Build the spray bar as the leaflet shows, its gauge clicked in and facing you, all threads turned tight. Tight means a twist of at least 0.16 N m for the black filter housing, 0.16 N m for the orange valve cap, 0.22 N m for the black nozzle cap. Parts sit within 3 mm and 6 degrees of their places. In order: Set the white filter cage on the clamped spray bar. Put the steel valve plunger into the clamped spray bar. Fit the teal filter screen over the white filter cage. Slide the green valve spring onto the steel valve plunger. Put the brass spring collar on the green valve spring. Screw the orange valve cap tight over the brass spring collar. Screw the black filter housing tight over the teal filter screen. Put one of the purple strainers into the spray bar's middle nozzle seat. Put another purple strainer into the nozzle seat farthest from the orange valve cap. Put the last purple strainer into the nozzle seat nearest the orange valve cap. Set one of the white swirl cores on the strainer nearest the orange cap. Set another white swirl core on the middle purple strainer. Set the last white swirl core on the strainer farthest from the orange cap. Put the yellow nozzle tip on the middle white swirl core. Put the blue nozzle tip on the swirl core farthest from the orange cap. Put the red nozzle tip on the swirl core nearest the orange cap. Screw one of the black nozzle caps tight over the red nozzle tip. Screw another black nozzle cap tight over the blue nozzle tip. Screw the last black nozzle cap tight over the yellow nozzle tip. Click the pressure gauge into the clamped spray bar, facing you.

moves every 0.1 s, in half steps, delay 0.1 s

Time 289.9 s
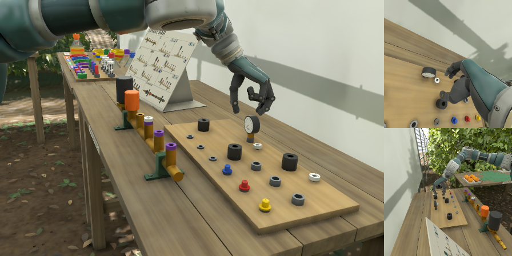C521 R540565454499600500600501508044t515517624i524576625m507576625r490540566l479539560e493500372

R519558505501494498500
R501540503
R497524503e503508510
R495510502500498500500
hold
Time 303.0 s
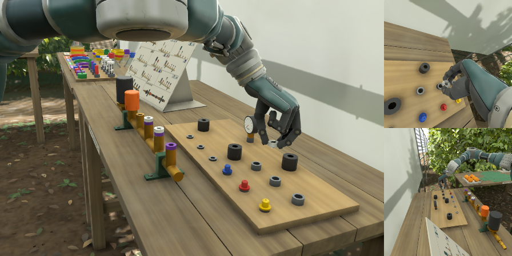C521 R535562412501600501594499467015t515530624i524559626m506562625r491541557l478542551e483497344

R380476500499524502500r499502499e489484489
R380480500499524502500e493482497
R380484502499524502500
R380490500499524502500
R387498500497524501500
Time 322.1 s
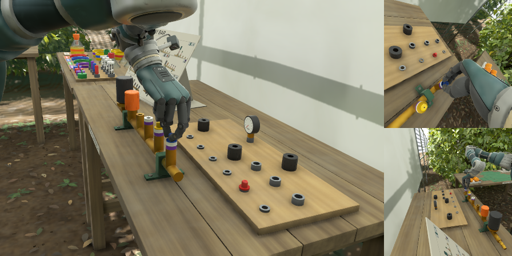C521 R490563411500600500575500434005t515536624i523555626m506557625r490542556l478542551e486494351

Rt500504499i500498499m500498499
R497500501t500501500i500501500m500499500
Rt500499500m500501500
Rt500498500i500502500m500502500
R497498501t500498500i500502500m500503500
Rt500497500i500503500m500503500
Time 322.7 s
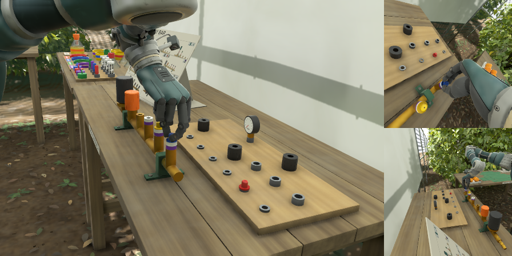C521 R491563411500600500575500434009t515534624i524557625m506558625r490542556l478542551e486494351

R497486501500498500500t500492500i500510500m500509500r500500503l500499503
R498470499500494500500i500510500m500508500r500499504
R517462494500486500500r500497504l501498506
R549472484500480500500r500499505l500499503
R575490477500476500500r500500504l500500503
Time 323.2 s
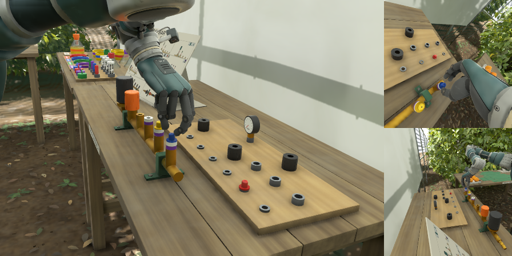C521 R493558411500600500579500439026t515526624i524567625m506568625r490540561l478540556e483493345

R587512473500474500500r500501503l500500502
R591528472500474500500r500500502
R591540474501474498500r500500502l501500501
R584552476501474498500l501500501e482528468
R577562477501474498500r500500501e486536474
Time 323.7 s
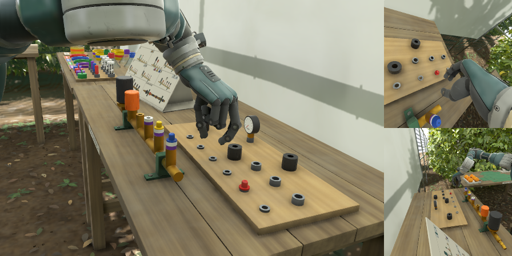C521 R517563404499600500591501458027t515525624i524568626m506568625r490541565l479540558e477501333

R560564482501474498500l500499501e489538479
R536560488501474498500
R517546494501478498500
R503530499
R497518501
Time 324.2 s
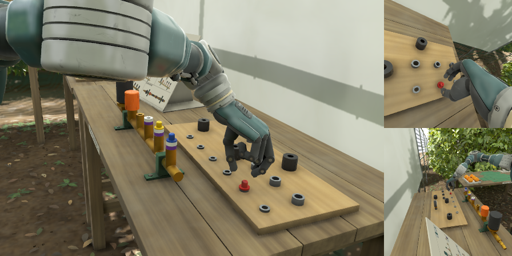C521 R529577400500600500598500478027t515525624i524568626m506568625r490540566l479539559e475507330

hold
hold
R498498499500498500500
hold
R497498501500500500500
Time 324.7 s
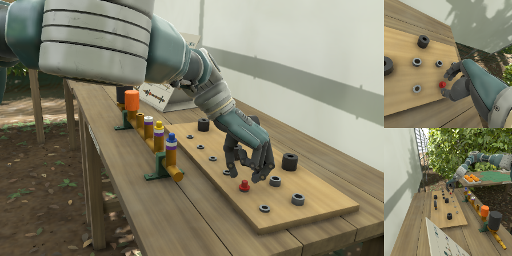C521 R529579400500600500598500479027t515525624i524568626m506568625r490540566l479539559e475508330

hold
hold
hold
R496504500t500503500i500497500m500497500
R496510500t500506500i500495500m500495500
